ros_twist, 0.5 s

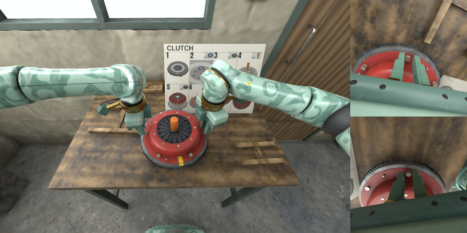R 451 -110 97, 0 0 -100, -92 -39 0, 17. L 446 119 98, 0 0 -100, 100 9 1, 17. Base. Head 0 50. Camera 157 0 514, 64 0 -77, 0 -100 0

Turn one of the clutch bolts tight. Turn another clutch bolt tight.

right_twist: {linear: {x: 0.000, y: 0.000, z: 0.000}, angular: {x: 0.00, y: 0.00, z: 0.00}}
right_gripper: {position: 0.017}
left_twist: {linear: {x: -0.002, y: -0.005, z: -0.001}, angular: {x: -0.01, y: 0.00, z: 0.42}}
left_gripper: {position: 0.017}
cmd_vel: {linear: {x: 0.000, y: 0.000}, angular: {z: 0.000}}
head: {pan: 0.00, tilt: 0.00}
